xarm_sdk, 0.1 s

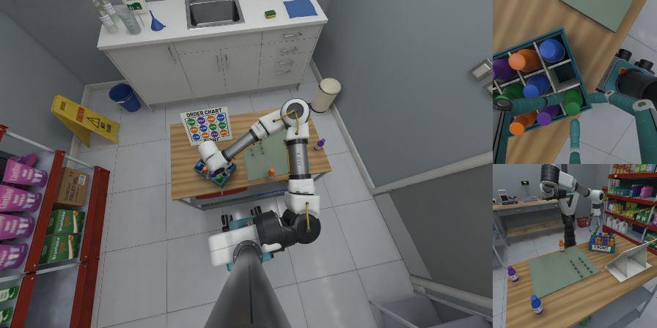R 384 64 937, -4 0 -100, -99 11 4, 41, tips 0 -27 199, 23 14 200, -23 14 199. Base. Camera 63 -16 1854, 36 -9 -93, -24 -97 0
arm.set_servo_cartesian([383.9, 64.2, 937.2, 177.8, -0.1, -96.0])
arm.set_gripper_position(199)
arm.move_thumb(0.0, -26.6, 199.4)
arm.move_index(23.3, 13.5, 199.7)
arm.move_middle(-23.3, 13.5, 199.5)
base.move(0.0, 0.0, 0.0)

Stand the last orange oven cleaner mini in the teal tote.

arm.set_servo_cartesian([376.2, 3.0, 946.5, 176.4, -0.4, -97.3])
arm.set_gripper_position(200)
arm.move_thumb(0.0, -26.3, 199.5)
arm.move_index(22.8, 13.0, 199.6)
arm.move_middle(-23.3, 13.4, 199.4)
base.move(0.0, -0.2, 0.0)
